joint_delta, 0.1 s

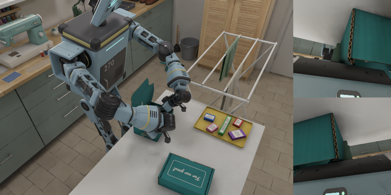R joints 95 26 -115 68 -59 95 35, 407 -221 28, -67 -1 -75, 1 -100 1, 9. L joints 91 -5 -113 46 -51 94 46, 397 -13 29, -67 -1 -75, 0 -100 1, 11. Torso joints 498. Base. Camera 841 -916 998, -38 65 -66, 88 48 -4

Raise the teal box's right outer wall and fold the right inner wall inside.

R488491498481498496488491 L489486493468492506483497 T498
